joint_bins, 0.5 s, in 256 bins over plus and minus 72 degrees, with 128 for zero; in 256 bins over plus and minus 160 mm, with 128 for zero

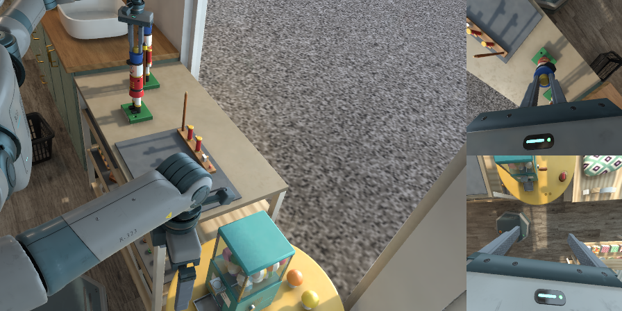R joints 3 116 7 117 118 -88 27, 408 -495 483, 0 0 -100, 0 -100 0, 128. L joints 91 80 -82 90 90 -98 -106, 511 631 347, 0 0 -100, -90 43 0, 26. Torso joints 896. Base. Camera 284 -872 1168, 35 66 -67, 93 -33 16

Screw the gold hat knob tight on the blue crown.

128 128 128 128 128 128 128 255 128 128 128 128 128 128 128 106 128 128 128 128
